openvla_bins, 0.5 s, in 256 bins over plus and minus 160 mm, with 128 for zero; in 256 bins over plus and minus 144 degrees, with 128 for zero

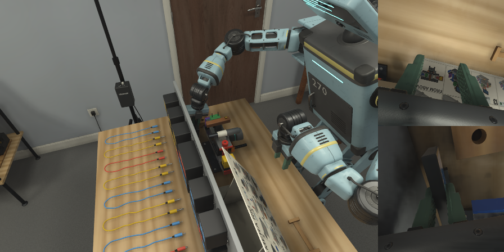R 34 -5 1283, -7 76 64, 97 -10 23, 16. L 358 135 937, 9 73 68, 24 64 -73, 49. Base. Camera 937, -9 -73 -68

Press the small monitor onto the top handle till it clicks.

126 113 113 128 128 128 0 128 128 128 128 128 128 113 128 128 128
